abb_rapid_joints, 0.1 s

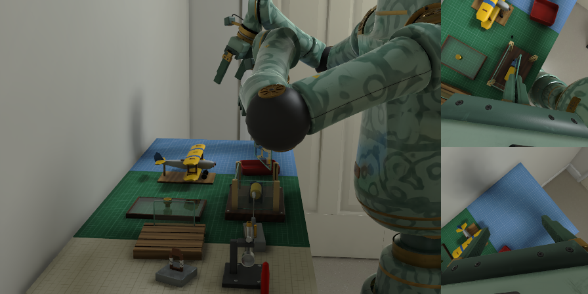R joints 36 65 -7 124 110 -138 -72, 452 -427 235, 41 -20 -89, -44 -90 -1, 110. L joints 76 29 -73 130 101 -101 -128, 358 10 161, 11 -39 -91, -96 -27 -1, 2. Torso joints 318. Base. Camera 363 1137 429, 7 -97 -25, -100 -7 1
T_ROB_R: MoveAbsJ [36.4,64.8,-6.7,124.2,110.5,-138.3,-71.8], vmax, fine, tool0;
T_ROB_R: g_MoveTo 110.0;
T_ROB_L: MoveAbsJ [75.6,29.4,-73.3,130.3,100.6,-101.3,-127.6], vmax, fine, tool0;
T_ROB_L: g_MoveTo 2.2;
Set_torso [317.7];
Set_base [0.0,0.0,0.0];

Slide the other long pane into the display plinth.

T_ROB_R: MoveAbsJ [36.3,64.8,-6.6,124.1,110.4,-138.3,-71.9], vmax, fine, tool0;
T_ROB_L: MoveAbsJ [75.2,25.9,-73.7,129.8,102.3,-101.0,-134.0], vmax, fine, tool0;
T_ROB_L: g_MoveTo 0.2;
